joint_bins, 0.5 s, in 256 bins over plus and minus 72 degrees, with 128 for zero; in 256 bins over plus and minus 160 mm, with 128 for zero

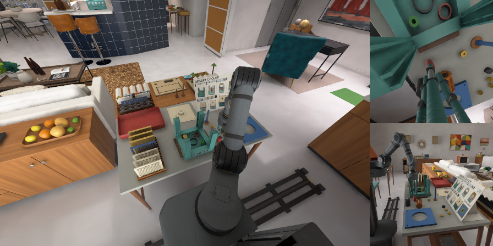R joints 42 -4 41 117 -6 22 -152, 454 -317 95, 4 -3 -100, 95 32 3, 30. Torso joints 800. Base. Camera 13 139 853, 62 -25 -74, -37 -93 0

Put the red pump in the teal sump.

128 128 136 127 130 120 130 55 128 128 128 128
